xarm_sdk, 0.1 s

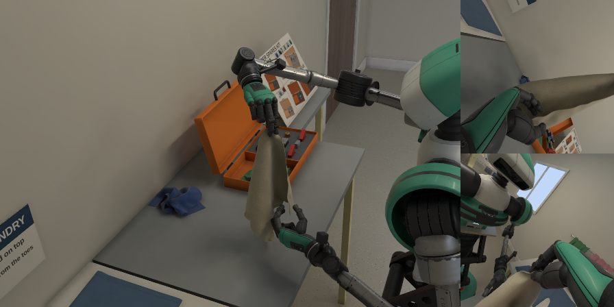R 474 -8 1180, -29 31 -91, -61 67 42, 0, tips 14 40 125, 24 48 125, 6 50 126, -10 43 56, -22 42 51. L 423 9 945, 38 -89 24, -92 -34 16, 21, tips 15 -29 124, 24 -65 125, 6 -66 125, -10 -40 66, -21 -39 59. Base. Camera 23 1115 1838, 39 -76 -51, -90 -42 -6
right.set_servo_cartesian([474.3, -8.2, 1180.0, 155.1, -0.4, -137.6])
right.set_gripper_position(0)
right.move_thumb(13.7, 40.5, 124.9)
right.move_index(23.6, 47.6, 124.9)
right.move_middle(5.7, 49.9, 125.9)
right.move_ring(-10.2, 43.4, 55.8)
right.move_little(-21.8, 41.8, 50.7)
left.set_servo_cartesian([423.0, 8.5, 944.9, 34.1, -72.9, 77.5])
left.set_gripper_position(190)
left.move_thumb(15.4, -29.2, 123.8)
left.move_index(23.5, -65.0, 125.0)
left.move_middle(6.3, -66.3, 124.7)
left.move_ring(-10.0, -40.2, 65.5)
left.move_little(-21.1, -39.2, 59.1)
base.move(0.0, 0.0, 0.0)

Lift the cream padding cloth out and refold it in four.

right.set_servo_cartesian([474.2, -8.2, 1180.1, 155.0, -0.4, -137.6])
right.move_thumb(16.6, 58.9, 117.9)
right.move_index(21.6, 42.0, 122.5)
right.move_middle(5.1, 41.0, 121.4)
right.move_ring(-10.3, 43.7, 55.6)
right.move_little(-21.1, 41.0, 51.4)
left.set_servo_cartesian([423.2, 8.2, 945.5, 34.2, -73.0, 77.4])
left.set_gripper_position(178)
left.move_thumb(15.3, -30.1, 124.4)
left.move_index(23.6, -64.6, 125.6)
left.move_middle(6.3, -65.3, 125.2)
left.move_ring(-9.6, -40.1, 66.1)
left.move_little(-21.1, -38.7, 59.6)
base.move(0.0, -0.1, 0.0)
